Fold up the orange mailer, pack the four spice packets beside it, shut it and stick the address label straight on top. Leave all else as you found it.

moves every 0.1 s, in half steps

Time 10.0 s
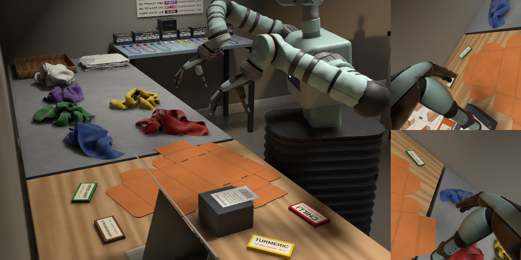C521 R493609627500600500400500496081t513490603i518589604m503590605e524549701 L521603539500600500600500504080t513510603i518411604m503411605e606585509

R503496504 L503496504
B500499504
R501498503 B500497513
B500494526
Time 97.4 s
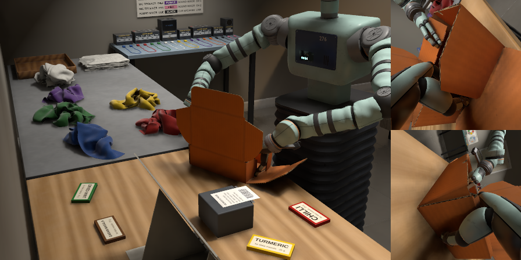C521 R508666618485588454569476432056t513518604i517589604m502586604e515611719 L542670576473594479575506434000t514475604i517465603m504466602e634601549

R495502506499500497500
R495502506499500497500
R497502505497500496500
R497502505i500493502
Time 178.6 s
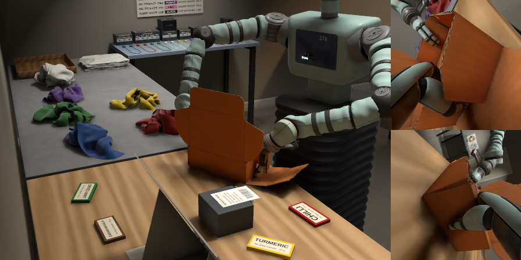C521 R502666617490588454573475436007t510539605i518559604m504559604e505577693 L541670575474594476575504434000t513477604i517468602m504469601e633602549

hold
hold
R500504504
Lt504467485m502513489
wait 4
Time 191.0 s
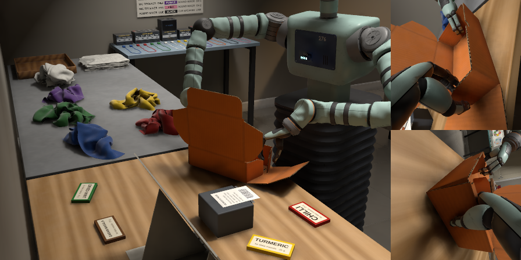C521 R501666618474591466578499437003t511546602i517562605m503562605e506568688 L557659580484596479598512482025t512480605i518441606m503441606e650607549

hold
Rt505531479m501486496 Lt500494500i500506500m500506500
Lt500495500i500506500m500506500
Lt500495500i500506500m500506500
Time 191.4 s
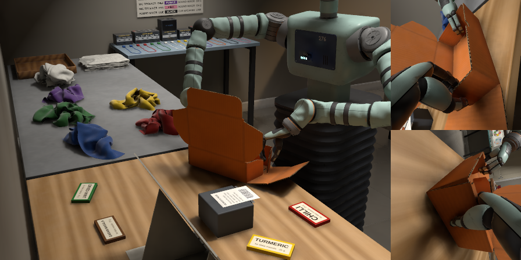C521 R501666618474591466578499437003t511546602i517562605m504562605e506568688 L557659580484596479598512482012t513473605i518448606m503448606e650607549

Lt500495500i500507500m500506500
Lt500495500i500507500m500506500
Lt500495499i500506499m500506499
Lt500498499i500503499m500502499
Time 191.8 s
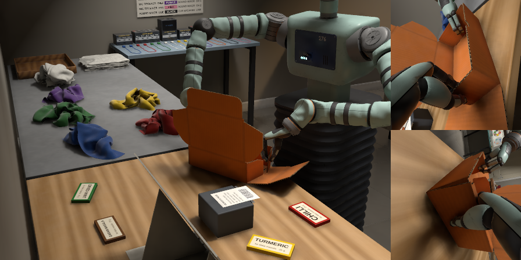C521 R501666618474591466578499437003t511546602i517562605m504562605e506568688 L557659580484596479598512482001t512469605i518456606m503455606e650607549

Lt501491497i499505498m501503498
Lt502484494i499509496m501505497
Lt502480492i499512495m501507497
L499496502501504498500m500507496
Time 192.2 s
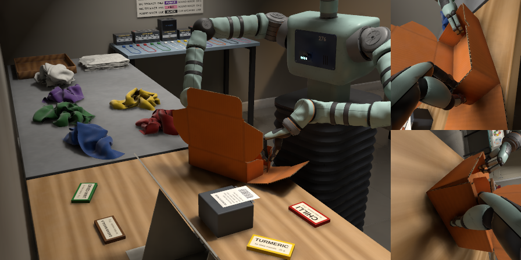C521 R501666618474591466578499437003t511546602i517562605m504562605e506568688 L557659580484596479598512482000t513468604i518458605m504455606e650607549

L496496503499512497500
L494498504497518496500t502481492
L489498506495522496500
L486498507495524496500
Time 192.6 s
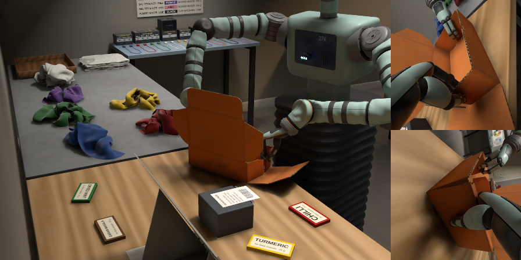C521 R501666618474591466578499437003t511546602i517562605m504562605e506568688 L555659581484596479595509470000t513468604i521459605m503456605e647603547

L485498508496526494500
L486498511496528494500
L486500511496528494500
L489502508496524494500
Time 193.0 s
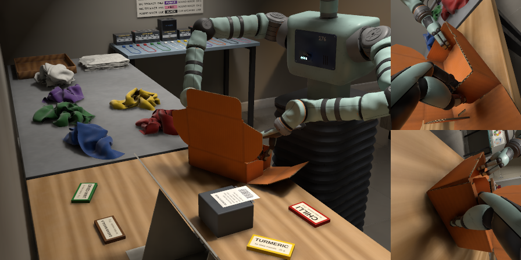C521 R501666618474591466578499437003t511546602i517562605m504562605e506568688 L551659583484596479587504451000t512468604i521459605m503455605e640597546

L493502506497518496500t504481492i495510495
L496502500499512497500
L498504499
L499506497i501509496
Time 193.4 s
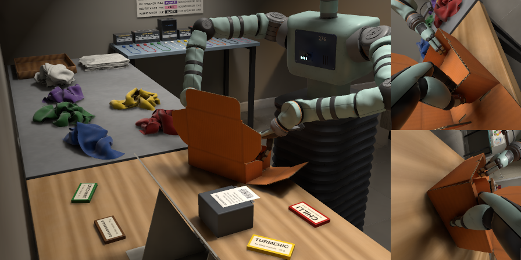C521 R501666618474591467578499437003t511546602i517562605m504562605e506568688 L550660583484597479582501442000t511468604i514459605m503455605e637594546

hold
L500504500
L502502501
hold
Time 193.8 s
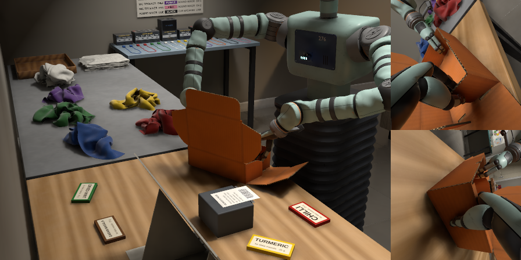C521 R501666618474591467577499437003t511546602i517562605m504562605e506568688 L550661583484597479582501442000t511468604i516458605m503455605e636595546

hold
R502502501t505529481i500488498m500487495
R502508501t504526485i501491499m500488496
R502510501t503523487i501493499m500489496
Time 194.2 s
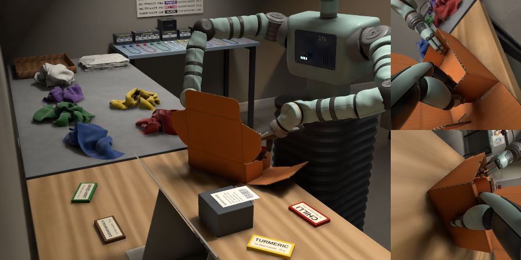C521 R501666618475591466578498437004t512546603i518562605m504562605e506569688 L550661583484597479582501442000t511468604i516458605m503455605e636595546

R503514504t503521488i500494499m499490497
R501516503t503520489i500495499m499491497
R501516503t505519490i499495499m500493498 Lt506480492
R501516503
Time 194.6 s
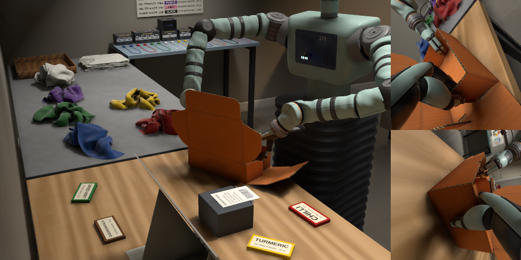C521 R502667618475591466577498437004t511545603i518562605m503562605e506569688 L550661583484597479582501442000t511467604i516458605m503455605e636595546

Rt505518491i500496499
hold
R501516503498498504500
hold
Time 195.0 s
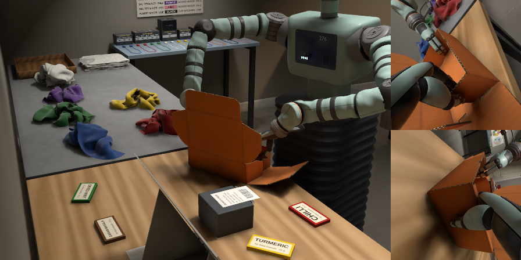C521 R502667618475591466577498437004t511545603i517562605m504562605e506569688 L550661583484597479582501442000t511467604i516458605m503455605e636595546

hold
R501508503t505521489i500494499m500492498
R501500503t507531480i500486497m500488497
R501494503t507532478i500485496m500488496
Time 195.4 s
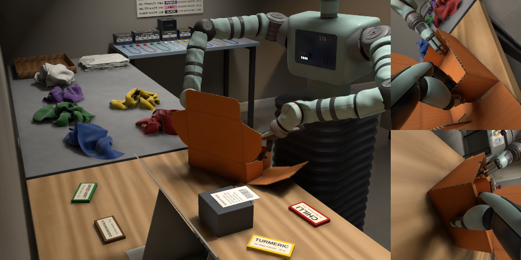C521 R501667618475591467578498437004t511546603i518562605m503562605e506569688 L550661583484597480582501442000t511467604i516458605m503455605e636595546

R501492503m500487496
R502490501i499484496
R502492501t506531479
hold
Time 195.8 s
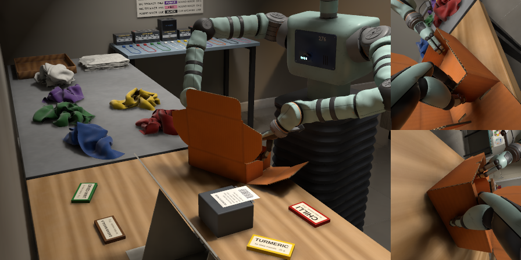C521 R501666618474591466578499437003t512546603i518562605m503562605e506568688 L550661583484597479582501442000t511467604i516458605m503455605e636595546

hold
hold
L503500499499494502500t503490496i500505498m501504498
L504498497501490503500t500499500i500501500m500501500
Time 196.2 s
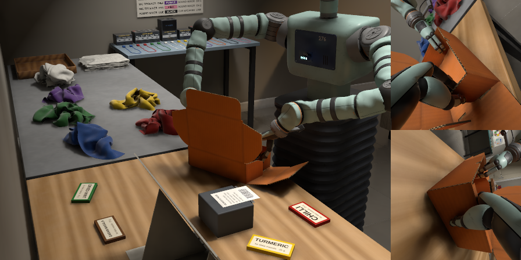C521 R501666618474591466578499437003t512546603i518562605m503562605e506568688 L550661583484597479583501444000t511468604i516458605m503455605e637595546

L505494498501490503500t500501500i500499500m500499500
L506492496501490503500t500501500i500498500m500498500
L505484498501490503500t500501500i500498500m500497500
L507474499501490503500t501502500i500497500m500497500
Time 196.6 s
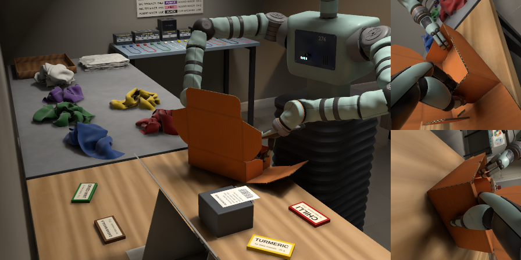C521 R501666618474590466578499437003t512546602i517562605m503562605e506568689 L551660582484596479587503450003t511470605i516456605m503453606e639596546

L509456500501488503500t501508500i500490500m500492500
L506446496501490503500t501511500i501487500m500490500
L497460483497502501500i501489500
L487480465491514500500t501504500
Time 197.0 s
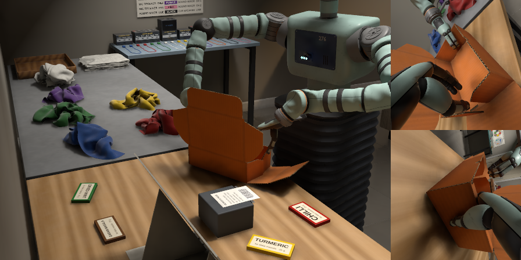C521 R501666618474590466578499437003t512546602i517562605m503562605e506568689 L551650579483596477588504452024t512480605i517443605m503443606e641592544

L477492450487522500500i501497500
Rt506530480 L471498444487526499500e471456495
L480504462491518500500m501499500
L495514487495510502500
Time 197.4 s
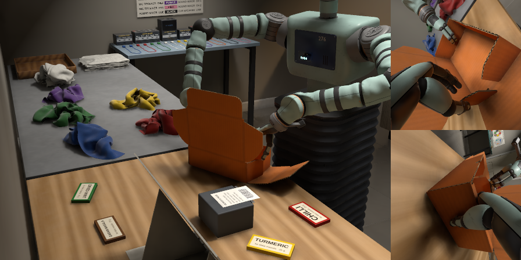C521 R501666618474590466578499437003t512546602i517562605m503562605e506568689 L546651569479594473580500440026t512480605i518441605m503441606e638584543

L504536502
L506548507
L504532506
L503510504
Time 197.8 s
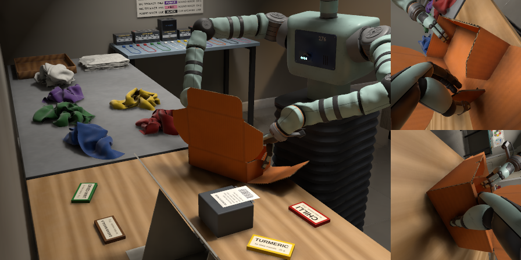C521 R501666618474590466578499437003t512546602i517562605m503562605e506568689 L546659569479594473579500439026t512480605i518441605m504441606e637590544

hold
hold
Lt500496500i500502500m500504500
Lt500494500i500505500m500506500
Lt500494500m500506500
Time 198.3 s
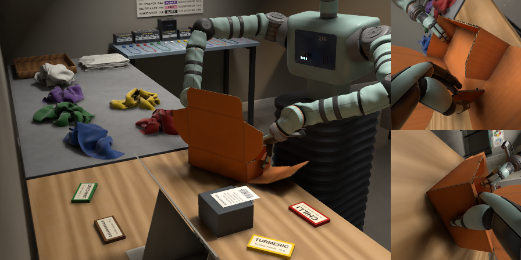C521 R501666618474590466578499437003t512546602i517562605m503562605e506568689 L546659570479594472579500439021t512477605i518443605m504444606e637590544

Lt500494500i500505500m500506500
Rt505530480m501486495 Lt500495500i500505500m500506500
Lt500495500i500505500m500506500
Lt500495500i500505500m500506500
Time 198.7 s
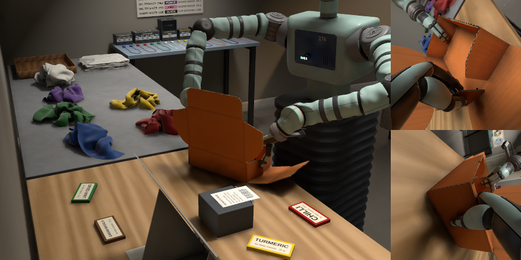C521 R501666618474590466578499437003t511546602i517562605m504562605e506568689 L546659569479594472579500439009t513472605i518449605m504451606e637590544

Lt500494500i500505500m500506500
Lt500497500i500505500m500503499
Lt500500499i500506500m500501499
L502498501t501492498i500503499m500505498
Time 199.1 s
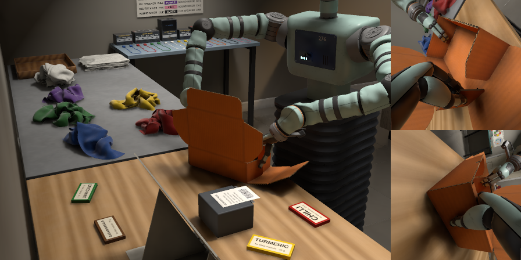C521 R501666618474590466578499437003t511546602i517562605m504562605e506568689 L546659570479594472579500439002t512469605i518454606m504454606e637590544

Lt502483494i499507496m500508497
Lt503475490i499512493m500510495
Lt503474488i499513492m500512494
hold
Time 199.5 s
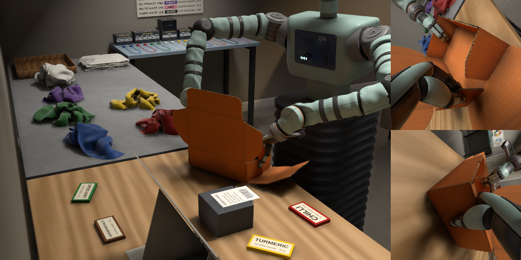C521 R501666618474590466578499437003t511546602i517562605m504562605e506568689 L546659569479594472579500439000t512466605i518457605m503454606e637590544

Lm502513494
Li499511494m504513493
hold
hold
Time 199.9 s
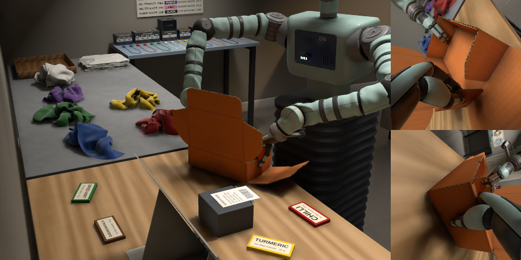C521 R501666617474590466578499437003t511546602i517562605m504562605e506568689 L546659570479594473579500438000t510466605i516458604m500454607e637590544

L498496504
L495496506
L491498509
L490498513
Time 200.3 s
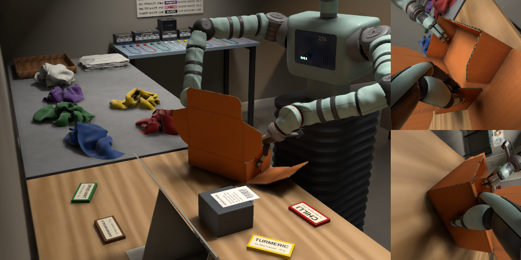C521 R501666618474590466578499437003t511546602i517562605m504562605e506568689 L545659571479594473579500439000t511466605i516457604m501455606e636591545

L493498515
L499500513
L500504509
Rt504529481 L501506507
